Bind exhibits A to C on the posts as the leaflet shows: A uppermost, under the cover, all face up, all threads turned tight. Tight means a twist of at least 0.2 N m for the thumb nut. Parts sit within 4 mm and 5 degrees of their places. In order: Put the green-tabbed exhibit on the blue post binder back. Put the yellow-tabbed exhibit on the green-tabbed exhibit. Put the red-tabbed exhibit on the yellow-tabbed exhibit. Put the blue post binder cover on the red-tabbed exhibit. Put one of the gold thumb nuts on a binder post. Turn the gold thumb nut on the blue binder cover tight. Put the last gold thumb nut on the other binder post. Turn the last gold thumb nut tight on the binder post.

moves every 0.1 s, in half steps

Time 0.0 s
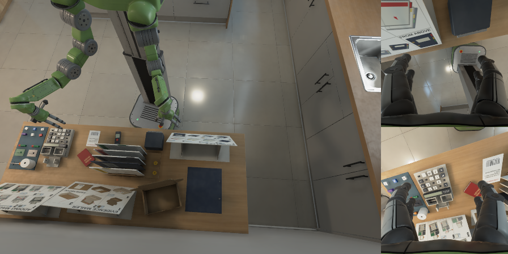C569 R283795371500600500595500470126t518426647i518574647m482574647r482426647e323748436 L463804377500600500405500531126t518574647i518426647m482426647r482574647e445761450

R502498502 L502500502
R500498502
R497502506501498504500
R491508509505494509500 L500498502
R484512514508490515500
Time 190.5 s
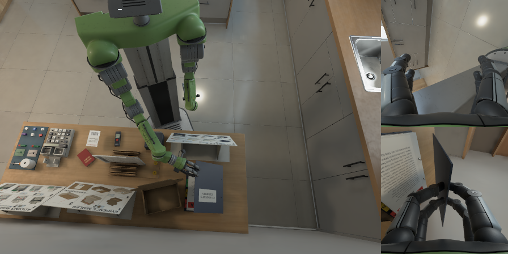C569 R508806295585535462540409505000t519495645i518507646m482507646r482495646e415776384 L492876474485557581517582445126t519574647i518426646m482426647r482574647e497775464

R498556502
R498538502t500525484m500457464
R498518502
R498506502
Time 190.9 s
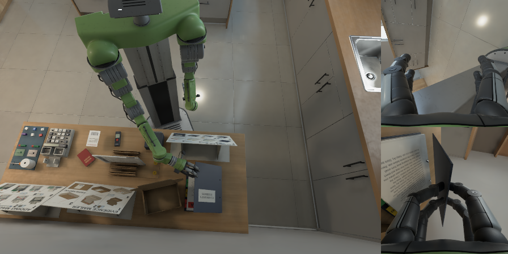C569 R508813295585536462540409505000t519495645i518507646m482507646r482495646e415777383 L492876474485557581517582445126t519574647i518426646m482426647r482574647e497775464

hold
hold
R495506503
R491518505498502500500
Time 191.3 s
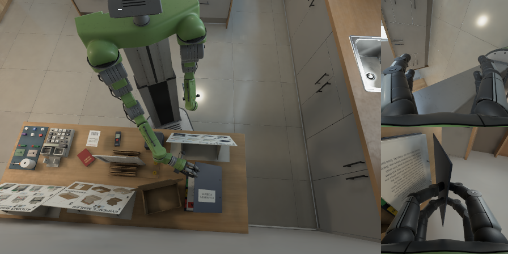C569 R508814295585536462541409505000t519495645i518507646m482507646r482495646e415777383 L492876474485557581517582445126t519574647i518426646m482426647r482574647e496775464

R491526505498502498500
R492528503
R492526501
R492524501500502498500
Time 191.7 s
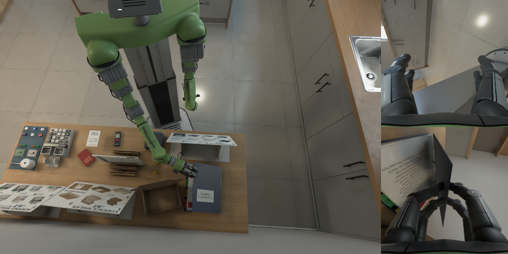C569 R506820295585535461540408505000t519495645i518507646m482507646r482495646e415778384 L492876474485557581517582445126t519574647i518426646m482426647r482574647e497775464

R486530502504504499500i500457461m500457463
R479540503508506501500
R477544505512506504500
R479544503511506506500
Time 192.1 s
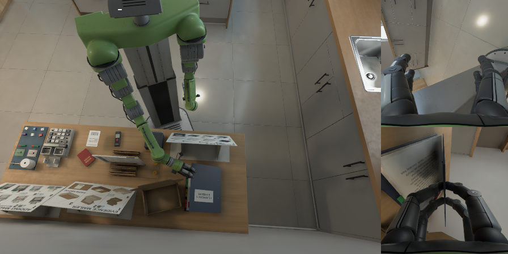C569 R502829296583538460541409497000t519494645i518506645m482506645r482494646e414779384 L492876474485557581517582445126t519574647i518426646m482426647r482574647e497775464

R482546502513506510500i500458463m500458465
R484546502514504512500
R490542501516504516500
R494540499516504518500
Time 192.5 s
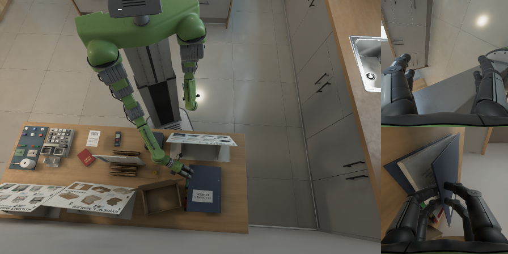C569 R500837296579548462547413488000t519493646i518505645m482505645r482493647e415779382 L492876474485557581517582445126t519574647i518426646m482426647r482574647e497775464

R496532499514504516500t500529481i500459465m500460467r500544465
R496524501510502514500
Rt500528483i500463471m500463472r500541469
R498508502503500506500t500522487i500469478m500469479r500535476
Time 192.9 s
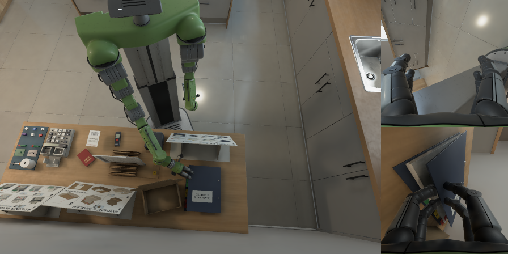C569 R499842295575555464552417482000t519491647i518505645m482505645r482492648e417778380 L492876474485557581517582445126t519574647i518426646m482426647r482574647e497775464

Rt500525485i500466475m500466476r500538472
R500504502t500528482i500463471m500463472r500542468
Rt500532479i500460467m500460468r500545463
R500504502503500508500
R500504502509500519500t500531480
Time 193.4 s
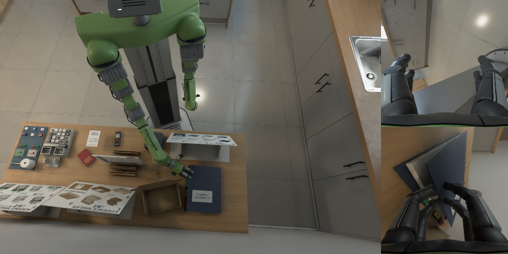C569 R499842295575556464553417481000t519491647i518505644m482505645r482492648e417777379 L492876474485557581517582445126t519574647i518426646m482426647r482574647e497775464

R500506502516500528500t500524486i500468478m500468478r500537475
R498508502513500524500t500509496i500488494m500488494r500514493
Rt500501499i500499500m500499500r500500499
Rt500501499i500501500m500501500r500499499
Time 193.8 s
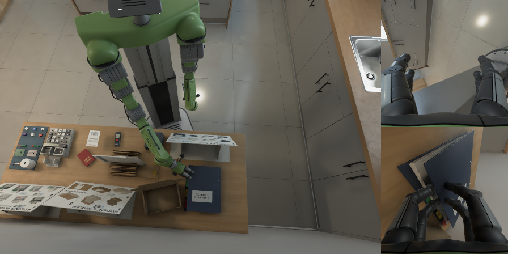C569 R499842296569565467561424477002t518488648i518507645m482506645r482491648e418776378 L492876475485557581517582445126t519574647i518426646m482426647r482574647e497775464

R498502502505500507500t500501499i500501500m500501500r500499499
Rt500501499i500502500m500502500r500499500
Rt500497499i500505500m500505500r500495499
Ri500507501m500507501r500494499
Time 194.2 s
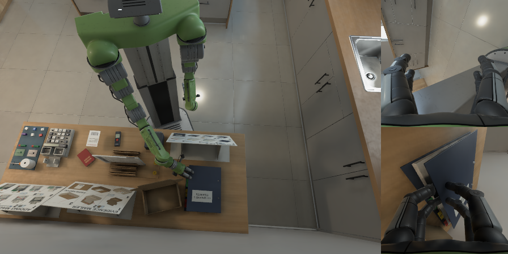C569 R499843296567568468563426476008t518486647i518510645m482510645r482488648e419775377 L492876474485557581517582445126t519574647i518426646m482426647r482574647e497775464

Rr500496499
R500498500t500499499i500503501m500503501
Rt500498499i500502501m500502501r500499500
R498498502
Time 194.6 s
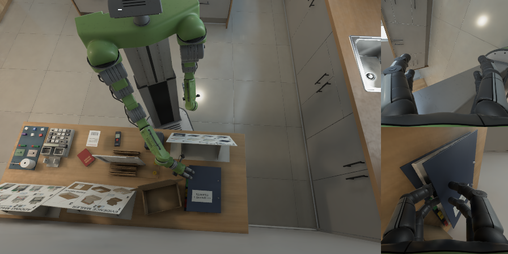C569 R499843296566568469563427475017t518482646i518515646m482515646r482484647e419775377 L492876474485557581517582445126t519574647i518426646m482426647r482574647e497775464

R494498503t500498499i500503500m500503500r500498499
R485498508t500499500
R478498511t500498500i500503500m500503500r500497500
R470498514
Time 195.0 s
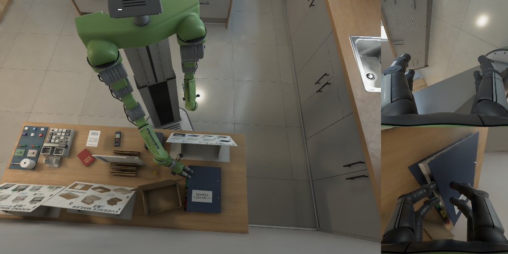C569 R496843297566568469564427475023t518479646i518518646m482518646r482482646e417776379 L492876474485557581517582445126t519574647i518426646m482426647r482574647e496775464

R466496515t500498500i500503500m500503500r500497500
R461494519t500499500i500502500m500502500
R459488519t500501501r500499500
R459472519
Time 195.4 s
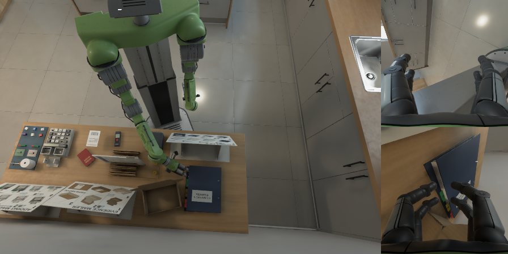C569 R489842301566568468563427475026t518478646i518520646m482520647r482480646e413776385 L492876474485557581517582445126t519574647i518426646m482426647r482574647e496775464

R463456519t500497500i500505500m500505500r500496500
R474430513t500495500i500506500m500506500r500494500
R483412504t500495500
R491416495501496506500m500503500
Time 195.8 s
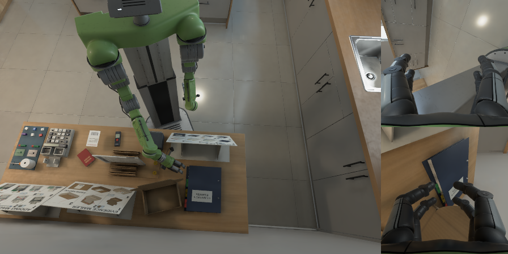C569 R482826303566568468564427476035t518474647i518526646m482525647r482474647e409775392 L492876474485557581517582445126t519574647i518426646m482426647r482574647e496775464

R493438489502492512500
R491478495503486519500
R487516504505480525500
R482528512506478529500
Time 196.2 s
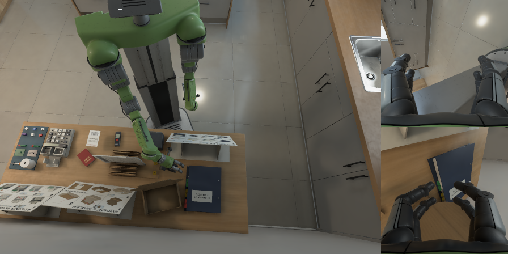C569 R480824303558578477576438482037t518474647i518526646m482526647r482473647e411772388 L492876474485557581517582445126t519574647i518426646m482426647r482574647e496775464

R480524511504476531500
R479512509502476529500
R477506507502476529500
R471498504502478531500
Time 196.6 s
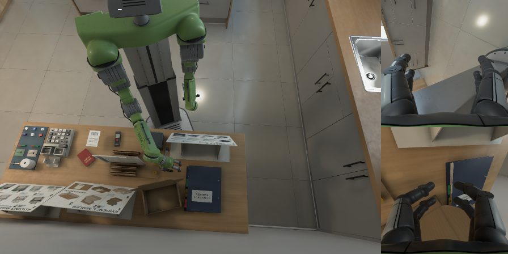C569 R475827306543589488590456495037t518474647i518526646m482526647r482473647e414771383 L492876474485557581517582445126t519574647i518426646m482426647r482574647e497775464

R465494503504478531500
R461490503504480533500
R457494506504480533500
R456496510504480533500
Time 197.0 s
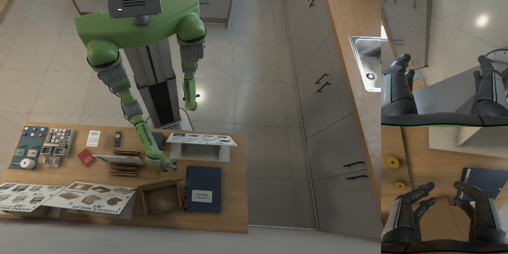C569 R466826307523597495597477508037t518474647i518526646m482526647r482473647e416768379 L492876474485557581517582445126t519574647i518426646m482426647r482574647e496775464

R456498514506480531500
R456496514506480531500
R453500516506480529500
R451516516503484523500
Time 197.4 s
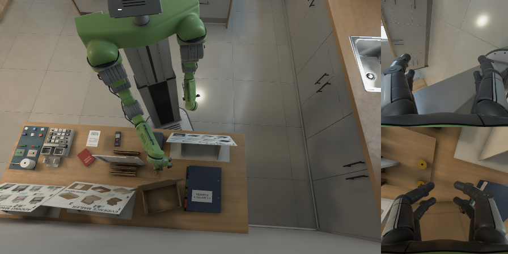C569 R457826309505600500598495520037t518474647i518526646m482526647r482473647e417766377 L492876474485557581517582445126t519574647i518426646m482426647r482574647e496775464

R445536519504488515500
R445548517503494508500
R447550515
R458544512
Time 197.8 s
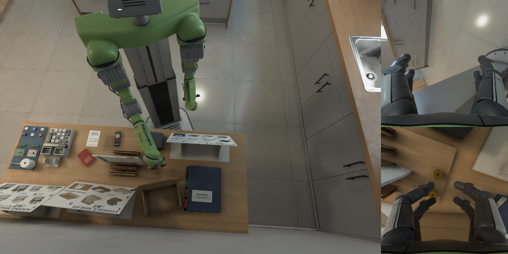C569 R444836313498600502597502526037t518474647i518526646m482526647r482473647e414769381 L492876474485557581517582445126t519574647i518426646m482426647r482574647e497775464

R471530508
R485516506 L500500500
R494506503
hold
hold
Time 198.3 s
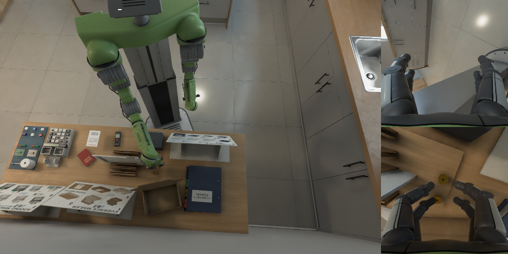C569 R441839314498600502597502526037t518474647i518526646m482526647r482473647e413770384 L492876474485557581517582445126t519574647i518426646m482426647r482574647e497775464

hold
hold
hold
R500500498
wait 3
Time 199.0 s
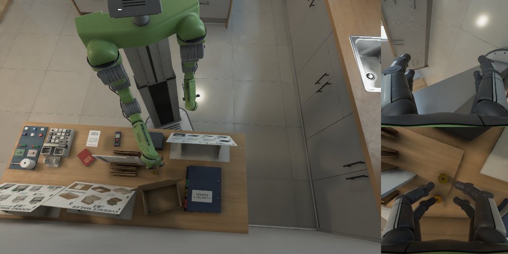C569 R442839314498600501597502526037t518474647i518526646m482526647r482473647e413770383 L492876474485557581517582445126t519574647i518426646m482426647r482574647e497775464

R498510502498500498500
R496522501
R494532501499500496500
R494534499
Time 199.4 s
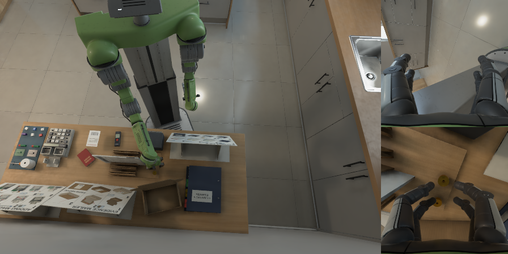C569 R441844314500600501597500526037t518474647i518526646m482526647r482473647e412771384 L492876474485557581517582445126t519574647i518426646m482426647r482574647e497775464

R496534499498500498500
R498528500
R500520502
R500514502
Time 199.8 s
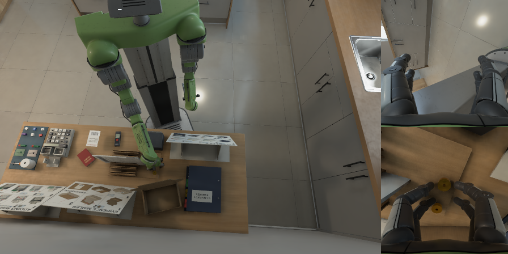C569 R441849314500600500597500526037t518474647i518526646m482526647r482473647e412773384 L492876474485557581517582445126t519574647i518426646m482426647r482574647e497775464

R500508502
hold
hold
Rt500505500i500495500m500494500r500506500
Ri500490500m500490500r500511500
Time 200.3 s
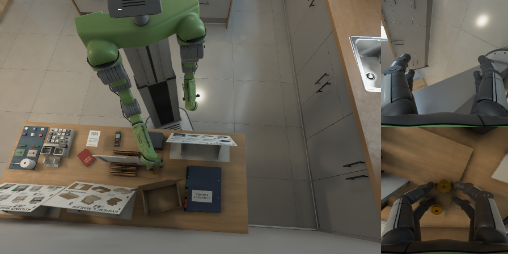C569 R441850314500600500597500526036t518474647i518526646m482526647r482474647e412773384 L492876474485557581517582445126t519574647i518426646m482426647r482574647e497775464

Rt500506500i500495500m500495500r500505500
Rt500505500i500495500m500495500r500505500
Rt500505500i500496500m500497500r500503500
Rt500506498i500491497m500491497r500509497
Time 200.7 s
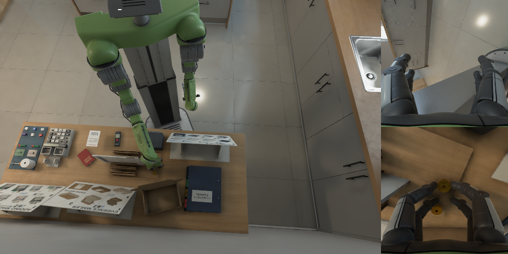C569 R441850314500600500597500526023t518480647i518520647m482519647r482481647e412773384 L492876474485557581517582445126t519574647i518426646m482426647r482574647e497775464

R500500500t500511495i500483493m500484493r500517493
Rt500515493i500477490m500480491r500521491
Rr500515493
Rt500516493i500476490m500488495r500511495
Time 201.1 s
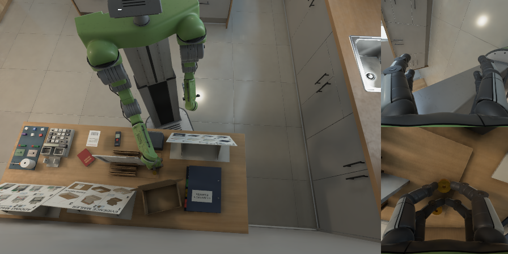C569 R441850314500600500597500526020t518482646i518517646m482506642r482495642e412773384 L492876474485557581517582445126t519574647i518426646m482426647r482574647e497775464

Rt500516494
hold
hold
R500482500t500515494i500478491m500490496r500510496
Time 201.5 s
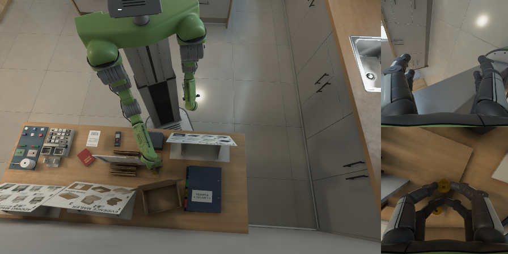C569 R441850314500600500597500526019t518482646i518517646m482505642r482494642e412773384 L492876474485557581517582445126t519574647i518426646m482426647r482574647e497775464

R500462500i500479492m500491496r500509496
R506440499t500514494i500480492m500492496r500508496
R514426498t500513495i500481493m500493497r500508497
R533418492i500482493m500494497r500507497
